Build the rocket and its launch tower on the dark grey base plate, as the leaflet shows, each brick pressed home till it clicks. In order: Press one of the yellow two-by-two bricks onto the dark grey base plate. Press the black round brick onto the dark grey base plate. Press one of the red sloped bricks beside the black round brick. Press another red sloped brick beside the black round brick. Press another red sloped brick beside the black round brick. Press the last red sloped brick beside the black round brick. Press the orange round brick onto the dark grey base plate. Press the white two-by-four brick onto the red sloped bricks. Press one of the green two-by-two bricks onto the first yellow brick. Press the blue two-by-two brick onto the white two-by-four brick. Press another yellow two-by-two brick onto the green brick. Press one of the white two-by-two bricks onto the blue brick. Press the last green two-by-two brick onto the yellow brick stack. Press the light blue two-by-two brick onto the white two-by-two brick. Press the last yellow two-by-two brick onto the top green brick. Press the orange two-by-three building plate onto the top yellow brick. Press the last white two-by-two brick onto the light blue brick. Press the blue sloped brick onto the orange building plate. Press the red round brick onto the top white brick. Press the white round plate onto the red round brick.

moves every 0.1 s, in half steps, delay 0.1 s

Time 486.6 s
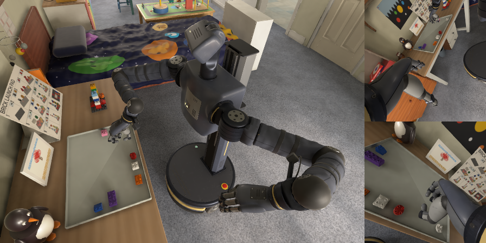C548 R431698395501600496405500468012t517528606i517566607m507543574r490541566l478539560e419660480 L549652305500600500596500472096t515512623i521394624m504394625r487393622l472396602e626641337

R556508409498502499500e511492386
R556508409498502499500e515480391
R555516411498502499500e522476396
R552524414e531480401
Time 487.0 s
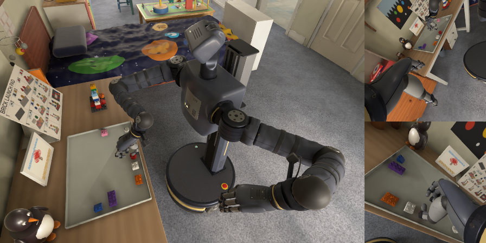C548 R443700375502600496405500470012t517528606i517566607m507543574r490541566l478539560e422659455 L549652305500600500596500472096t515512623i521394624m504394625r487393622l472396602e626641337

R544540426498502499500e532502422
R534554444
R519556468
R506544489
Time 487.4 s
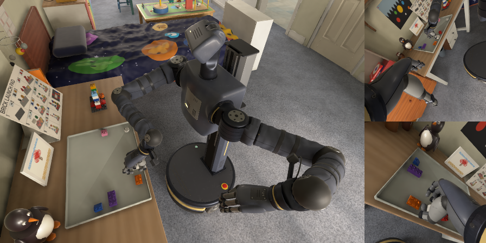C548 R452710360502600496404501471012t517528606i517566607m507543574r490541566l478539560e429660438 L549652305500600500596500472096t515512623i521394624m504394625r487393622l472396602e626641337

R502526501
hold
R499500502
hold
R499502502
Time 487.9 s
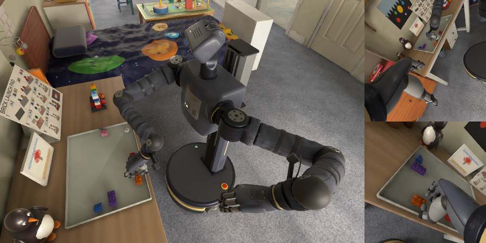C548 R452715360502600495404500471012t517528606i517566607m507543574r490541566l478539560e430663437 L549652305500600500596500472096t515512623i521394624m504394625r487393622l472396602e626641337

R499514504
R499524504
R497526501
R497524501
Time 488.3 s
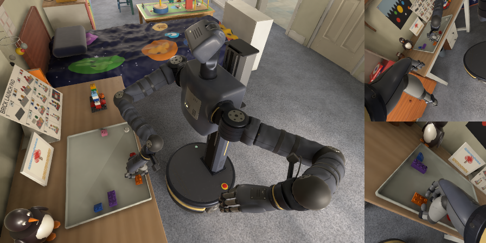C548 R452718360502600495404501471012t517528606i517566607m507543574r490541566l478539560e430665437 L549652305500600500596500472096t515512623i521394624m504394625r487393622l472396602e626641337

R499518502
R500510500
R500504500
hold
hold
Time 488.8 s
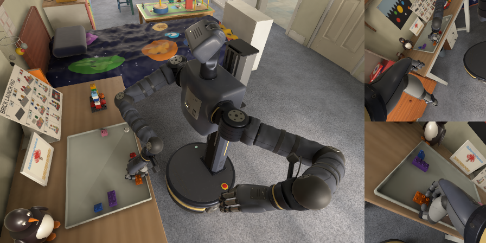C548 R452721360502600495404501471011t517528606i517566607m507543574r490541566l478539560e431667438 L549652305500600500596500472096t515512623i521394624m504394625r487393622l472396602e626641337

Rt501505500i501496500
hold
Ri500495500
Rt500499500i499500500
Rt500500499i500498499m500500499r500500499l501500499
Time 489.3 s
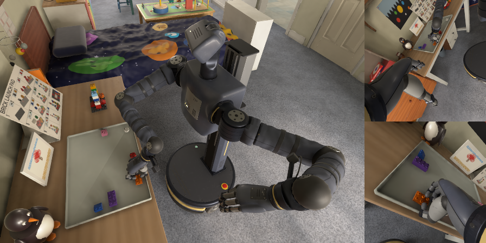C548 R452721360502600495404501471008t517531606i518563608m507543574r490541566l478539560e431667438 L549652305500600500596500472096t515512623i521394624m504394625r487393622l472396602e626641337

Rt501503498i501496498m500500497r500500497l501500497
hold
Rt501504499i501496499m500500497r500500497l501500497
Rm500500497r500500497l500500498
Rm500500497l500500498
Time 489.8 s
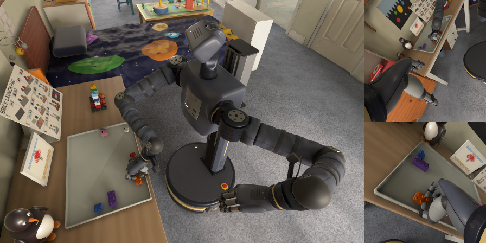C548 R452721360502600495404500471007t518531606i518563607m507544570r490540563l479540556e431667438 L549652305500600500596500472096t515512623i521394624m504394625r487393622l472396602e626641337

Ri500495498m500500497r500500497l500500498
hold
Rm500500497r500500497l500501498
R500488500e497486497
R500462500m500500497r499501498l500501498
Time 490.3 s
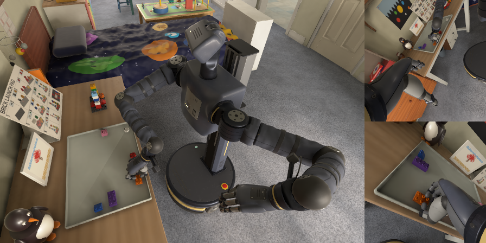C548 R452721360502600495404500471007t517531606i518563607m507544567r491540559l479540554e431667438 L549652305500600500596500472096t515512623i521394624m504394625r487393622l472396602e626641337

R496434507i501496499m500501498
R489416521t500502499i501497499m500501499r499502499
R475420544500498500500m500500502r500501501l500500501e469454542
R458442570i500497499m500500503l500500502
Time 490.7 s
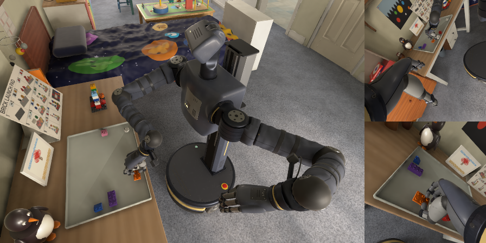C548 R451709362502600495404500471008t518531606i518563608m507544564r490541557l478541552e428660439 L549652305500600500596500472096t515512623i521394624m504394625r487393622l472396602e626641337

R447464588r500500502
R444480593t500503498i501496498r500500501
R443488595500498500500t500504498m500500499r500500499l501500499e473482618
R443490595t500503498i501496498
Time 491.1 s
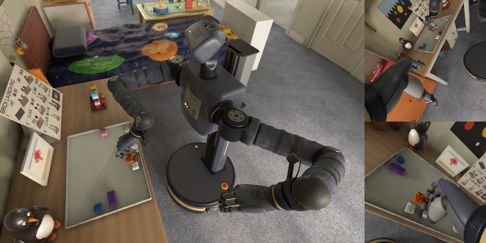C548 R440700380502600494405500470008t518531606i518563608m507544567r490542559l478541554e420655458 L549652305500600500596500472096t515512623i521394624m504394625r487393622l472396602e626641337

R443488595502498501500t499502499i500497499l501500500
R443488595m500500501r500500501
R443490595500498500500
R443490595501498498500m500500502l500500501e526482629
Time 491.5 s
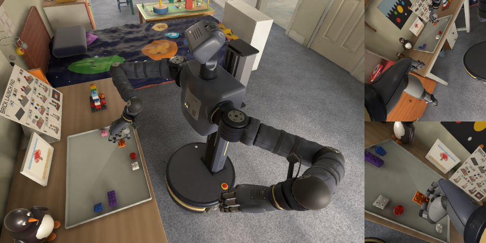C548 R427697400501600495405500469007t517531606i518563608m507544566r490542558l479541553e418652485 L549652305500600500596500472096t515512623i521394624m504394625r487393622l472396602e626641337

R443490595r500500501e537480624
R443490595500498500500e547480617
R443490595
R443488595500498500500
